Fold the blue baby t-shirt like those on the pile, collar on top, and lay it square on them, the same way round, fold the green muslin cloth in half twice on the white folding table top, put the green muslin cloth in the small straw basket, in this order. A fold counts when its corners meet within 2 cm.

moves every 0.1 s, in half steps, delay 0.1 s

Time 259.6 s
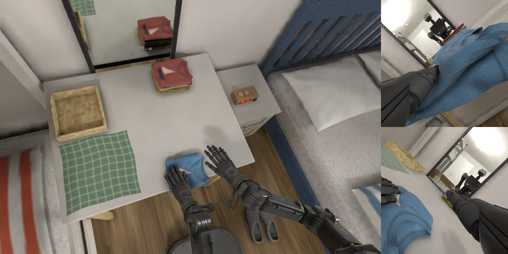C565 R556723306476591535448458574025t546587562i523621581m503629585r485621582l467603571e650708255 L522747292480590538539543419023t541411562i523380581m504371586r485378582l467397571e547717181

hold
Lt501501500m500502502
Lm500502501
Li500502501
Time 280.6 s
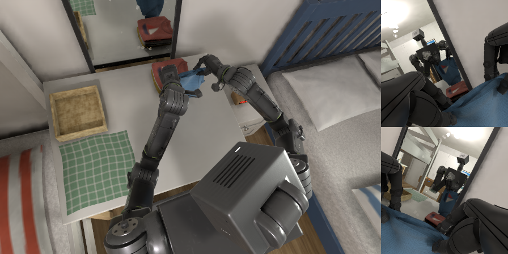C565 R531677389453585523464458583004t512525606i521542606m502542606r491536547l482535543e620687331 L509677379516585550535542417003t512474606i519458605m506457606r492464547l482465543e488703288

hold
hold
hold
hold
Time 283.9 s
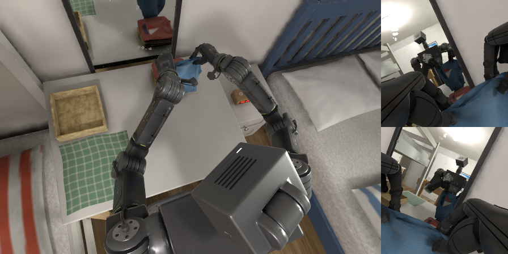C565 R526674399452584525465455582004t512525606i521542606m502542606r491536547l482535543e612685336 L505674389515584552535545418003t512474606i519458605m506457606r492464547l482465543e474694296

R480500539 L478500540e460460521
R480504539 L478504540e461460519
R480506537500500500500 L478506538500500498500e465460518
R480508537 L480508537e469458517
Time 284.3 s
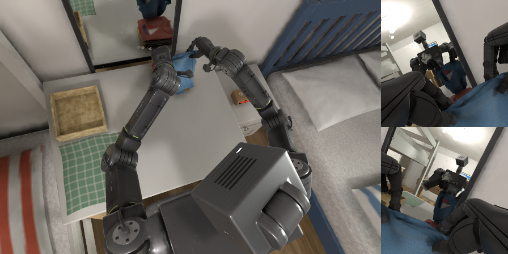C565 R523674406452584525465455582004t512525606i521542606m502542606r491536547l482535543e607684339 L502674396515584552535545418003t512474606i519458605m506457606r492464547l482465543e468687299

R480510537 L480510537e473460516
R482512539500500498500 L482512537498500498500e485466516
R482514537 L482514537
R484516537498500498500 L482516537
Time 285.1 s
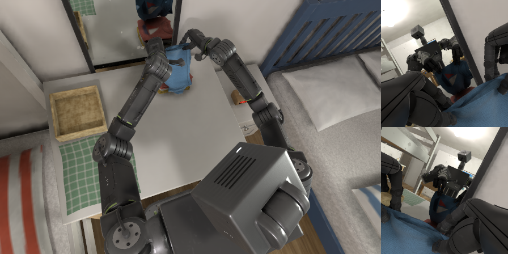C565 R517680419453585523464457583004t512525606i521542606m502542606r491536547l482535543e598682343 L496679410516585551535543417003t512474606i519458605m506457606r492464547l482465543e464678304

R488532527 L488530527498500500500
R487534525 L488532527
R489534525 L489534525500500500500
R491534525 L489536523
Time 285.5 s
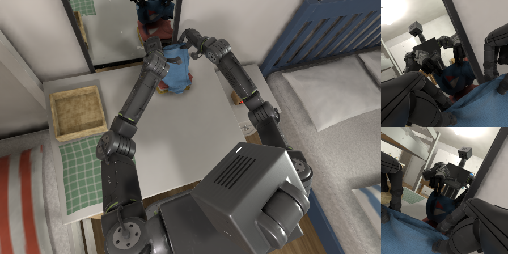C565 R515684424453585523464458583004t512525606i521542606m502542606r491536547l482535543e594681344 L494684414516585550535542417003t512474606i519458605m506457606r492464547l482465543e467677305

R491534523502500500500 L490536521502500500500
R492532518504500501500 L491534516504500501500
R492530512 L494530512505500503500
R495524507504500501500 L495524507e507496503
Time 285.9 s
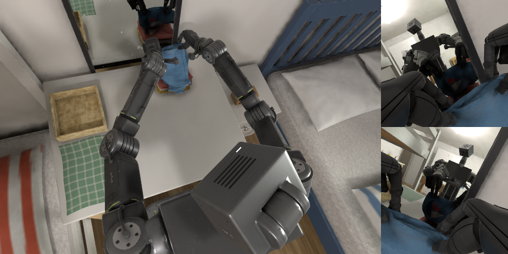C565 R513691429453585524464457583004t512525606i521542606m502543606r491536547l482535543e590682344 L492691419516585550535543417003t512474606i519458605m506457606r492464547l482465543e469677306

R497516505 L497516505504500501500e501492504
R498508500
hold
hold
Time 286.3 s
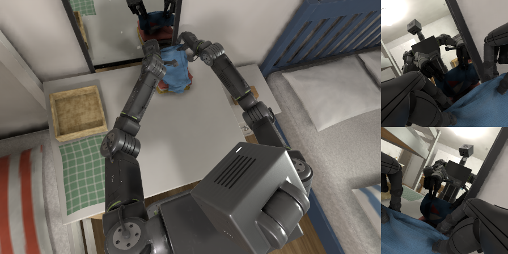C565 R513695431452584525465455582004t512525606i521542606m502543606r491536547l482535543e589682344 L492695421515584552535545418003t512474606i519458605m506457606r492464547l482465543e470677307

hold
L499498496
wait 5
R500492498 L500494498
R500488498 L500490498
R500482500 L498484498498500500500
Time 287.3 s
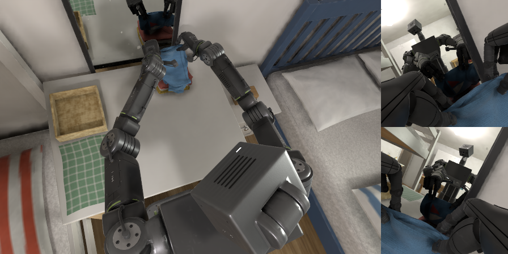C565 R512694431452584525465455582004t512525606i521542606m502543606r491536547l482535543e589682344 L491695421515584553535545418003t512474606i519458605m506457606r492464547l482465543e470676307

R498478500 L498478500
R498472502498500500500 L498472502
R497468503498500498500 L498468502498498498500e499470515
R497466505496500499500 L497466505496498499500e497462515
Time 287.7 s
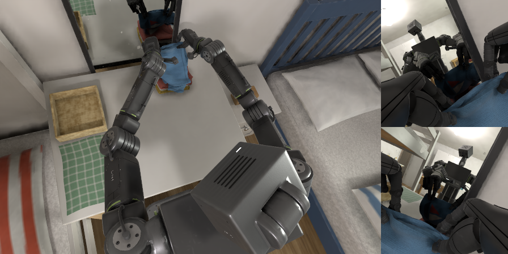C565 R512691431452584525465456582004t512525606i521542606m502543606r491536547l482535543e589681345 L491691422515584552535544417003t512474606i519458605m506457606r492464547l482465543e470675308

R495464505 L495464505496500499500e495460515
R495464507496500499500 L495464505496500499500e500460516
R495462507 L494464508495500497500e504460516
R494464510495500497500 L494464508495500497500e504456518
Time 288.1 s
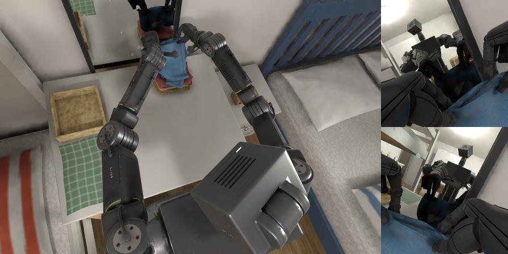C565 R512686433453585523464458583004t512525606i521542606m502542606r491536547l482535543e587677347 L491686423516585550536542417003t512474606i519458605m506457606r492464547l482465543e469669310

R494466510495500497500 L494466510495500497500e507456515
R494470508495500497500 L494470508496500499500e507458515
R494474508 L493472506496500499500e509462512
R495478503498502498500 L495478503e509470510
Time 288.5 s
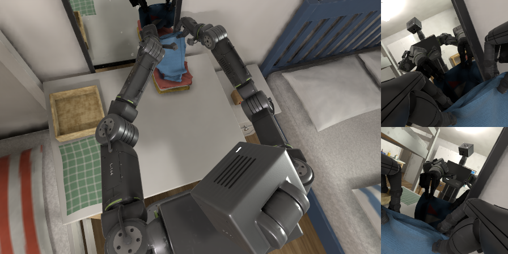C565 R511680435454586520464461584004t512525606i521542606m502542606r491536547l482535543e585673349 L490681425517587547536539415003t512474606i519458605m506457606r492464547l482465543e469662312

R497484503498502498500 L494482501498500498500e506472509
R498488500
hold
hold
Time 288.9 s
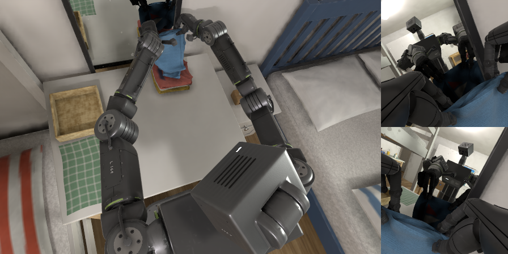C565 R510678436455587520464462585004t512525606i521542606m502542606r491536547l482535543e583670350 L489678426517587546537538415003t512474606i519459605m506457606r492464547l482465543e469658313

R499498496 L499498496
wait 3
R499502496 L501502496
R499508496 L501508496
R501514496 L501514496e504498501
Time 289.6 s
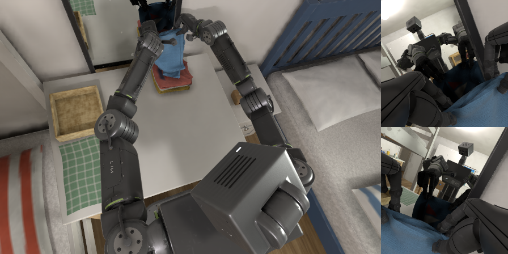C565 R510678436455587520464462585004t512525606i521542606m502542606r491536547l482535543e583670350 L489678426517587546537538415003t512474606i519459605m506457606r492464547l482465543e469657313

R501520494 L499520494e500500498
R501528494502498502500 L500526492502500502500e495506495
R500534492 L502534489504502501500
R502538489505498503500 L502538489507502503500
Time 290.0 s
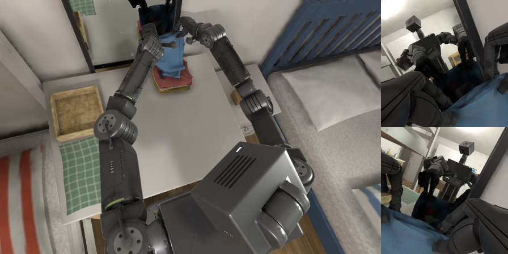C565 R510682436454587520464461585004t512525606i521542606m502542606r491536547l482535543e583672349 L489682426517587547536538415003t512474606i519459605m506457606r492464547l482465543e468658313

R503538487507500503500 L501538487507502503500
R505536487509500504500 L503538485509500504500
R505536485509500504500 L507536484511500504500
R506536482512500506500 L508536482513500503500
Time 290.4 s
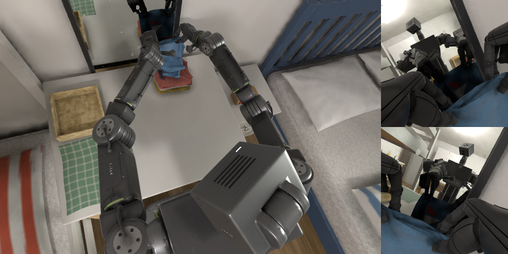C565 R511689434453585523464457583004t512525606i521542606m502542606r491536547l482535543e585676347 L490689425516585550535543417003t512474606i519459605m506457606r492464547l482465543e467663311

R506536480513500505500 L508536480513500505500
R507536478516500507500 L507536478516500507500
R509534475518500506500 L509534475516500507500
R510534473518500508500 L510534473518500506500
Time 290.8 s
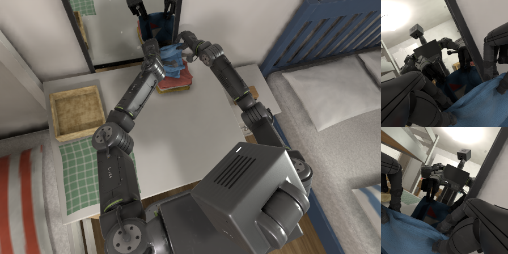C565 R512695432450581530466450580004t512525606i521542606m502543606r491536547l482535543e588683344 L491695422513581557534551420003t512474606i519458605m506457606r492464547l482465543e465670308

R510532473518500508500 L510532473518500506500
R510532471518500508500 L512532471518500508500
R512530471518500508500 L512530471518500508500
R511530469518500508500 L512530471518500506500
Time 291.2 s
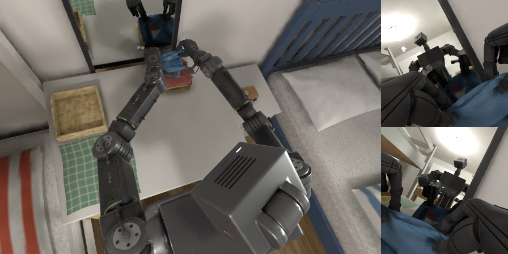C565 R514701428446575538469440574004t512526606i522542606m502543606r491536547l482535543e592690338 L493701418509576565531560426003t512474606i519458605m506457606r492464547l482465543e464678304

R513528468518500508500 L511528469518500506500e503540475
R513528468518500506500 L513528468518500506500e503538475
R513526466518500506500 L513526466518500508500
R513526466516500507500 L513524466518500506500
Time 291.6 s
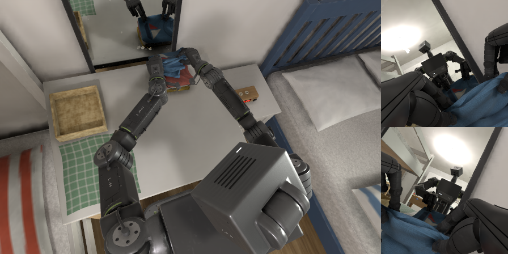C565 R516705424443569546471432567004t512526606i522542606m502543606r491536547l482535543e595697331 L495705414506569572529568432003t512474606i519458605m506457606r492464547l482465543e464686299

R512522464516500509500 L515522466518500506500
R512520464516500507500 L514522464518500506500
R514520464516500507500 L514520464516500507500
R514520464516500507500 L514518464516500507500
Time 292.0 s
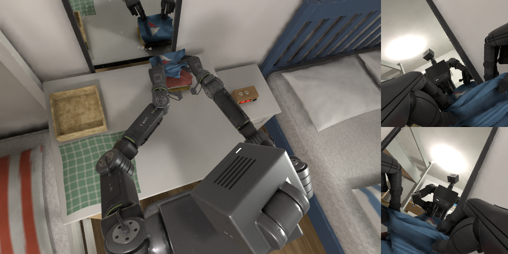C565 R518709418441562552474425560004t512526606i522542606m502543607r491536547l482535543e597703324 L497709409504562579526576440003t512473606i519458605m506457606r492464547l482465543e465692294

R514518464514500507500 L514518464513500505500
R513514466512500506500 L515516466513502505500
R512510471511500504500 L512512471511500504500
R509508477 L509508477509500502500
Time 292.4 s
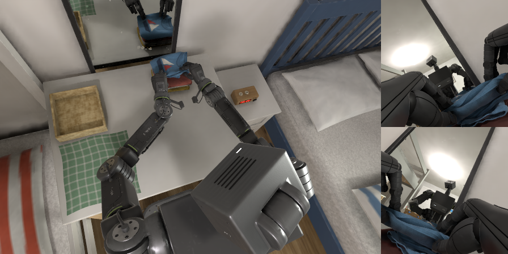C565 R521712413439555556477419555004t512526606i522542606m502543607r491536547l482535543e599707318 L500712403502555583523581446003t512473606i519458605m506457606r492464547l482465543e466697290

R506506482507498503500 L506504482506500501500
L504502489
hold
R501500496500500500500
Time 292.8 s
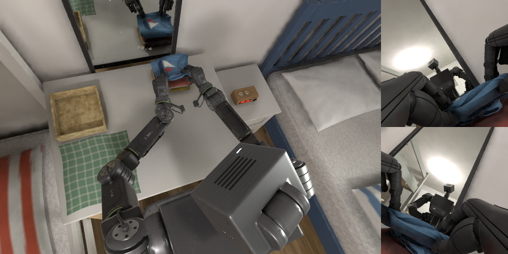C565 R522713411438553558478417552004t512526606i522542606m502543607r491536547l482535543e601708315 L501713401501553585522583448003t512473606i519458605m506457606r492464547l482465543e466699288

R500498498
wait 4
L500498498500500502500
hold
hold
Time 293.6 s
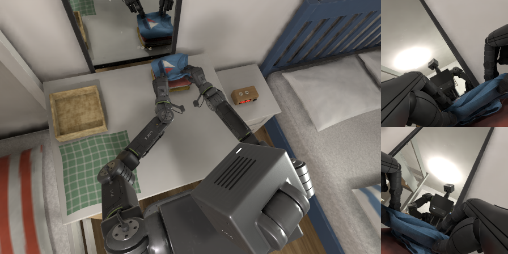C565 R522713411438553558478417552004t512526606i522542606m502543607r491536547l482535543e601708315 L501713401501553585522583448003t512473606i519458605m506457606r492464547l482465543e466699288

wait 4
R501500496 L499500496
R501504494502500500500 L501502494502500500500
R503506493502500502500 L502506491
R502510491504500501500 L502510491504500501500
R502510491504500501500 L502510491
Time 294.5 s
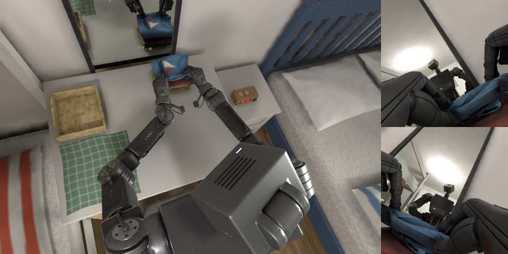C565 R522714410438552558478417551004t512526606i522542606m502543607r491536547l482535543e601709315 L501714400501552585522583449003t512473606i519458605m506457606r492464547l482465543e466699287

R502512491504500501500 L502512491505500503500
R502508491 L502508491
R500508492502502502500 L501508494
R501504494
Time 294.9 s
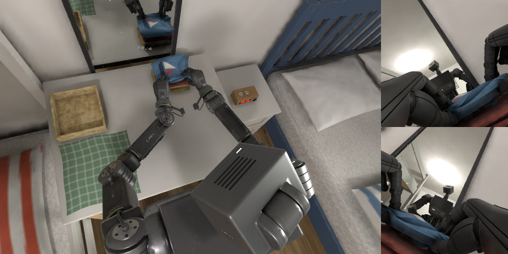C565 R523716409437551559479416549004t512526606i522542606m502543607r491536547l482535543e601709314 L502716399500550586520585451003t512473606i519458605m506457606r492464547l482465543e467700287

L499500496
hold
R500498498
hold
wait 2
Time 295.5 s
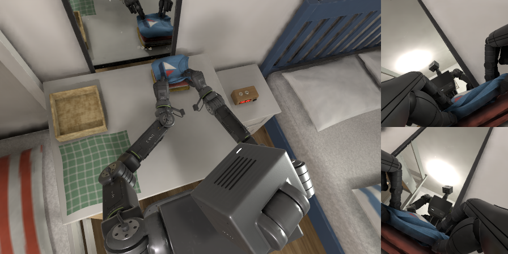C565 R523716409438550560480415549004t512526606i522542606m502543607r491536547l482535543e600710313 L502716399500550587520585451003t512473606i519458605m506457606r492464547l482465543e467700287

Li498509496m499509495
L500494498t501486495i500502499m499502497r500500501l500500501
Lt500499498i501491500m500491499r500501503l501501504
L500492498t500508499i501485500m499485499r500502505l501503505
L500492498t500510499i500483500m500485499l501502506
L500492498t500510500i499488499
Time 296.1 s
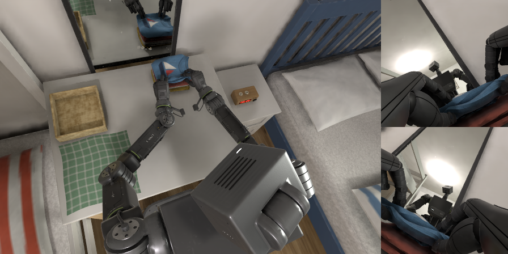C565 R523716409438550560480415549004t512526606i522542606m502543607r491536547l482535543e600710313 L502716399500550587520585451011t513473604i521450606m506449605r492465550l482467546e467700287

L500492498t500504500i499496499m500496500r500500502
L501492496502500500500l500500501
L501492494i500501500m500501500r500500502
L502496489t500499500m500501500
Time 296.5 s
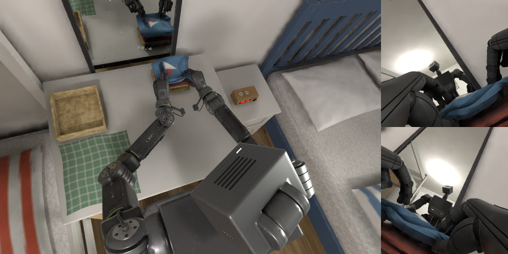C565 R523716409438550560480415549004t512526606i522542606m502543607r491536547l482535543e600710313 L502715399500550587520585451030t513482604i520440605m505439605r492466553l482468550e466700287

L503498485
L506498480r500500501e492500494
L507498476
L508496472
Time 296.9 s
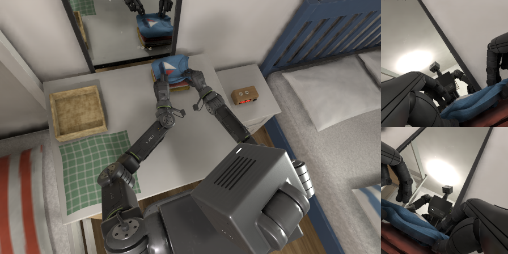C565 R523716409438550560480415549004t512526606i522542606m502543607r491536547l482535543e600710313 L502714397500550587520585451028t513481605i520440605m505440605r492466555l482468550e466701285

L507498468
L507498468
L505496468
L505496468
